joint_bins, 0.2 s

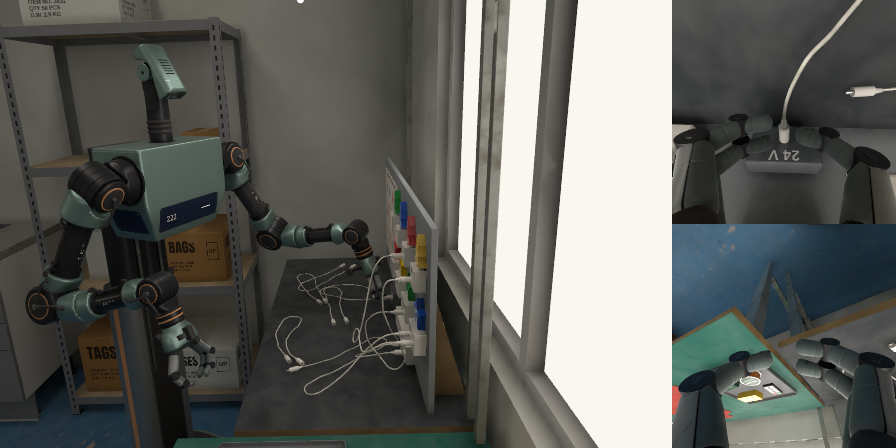R joints -30 13 138 8 -85 -80, 335 -262 92, 37 0 -93, 0 100 0, 22, tips 0 -20 130, 12 19 130, -12 19 131. L joints 8 26 93 18 -82 -66, 533 416 61, 32 13 -94, -39 92 -1, 22, tips 0 20 129, 12 -19 131, -12 -19 130. Torso joints 762. Base. Camera 1075 -1014 740, -42 86 -27, 90 43 -3

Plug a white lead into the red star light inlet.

128 128 128 128 128 128 45 128 128 128 128 128 128 128 128 128 110 147 151 162 128 100 45 128 128 128 128 128 128 128 128 128 128 128 128 128
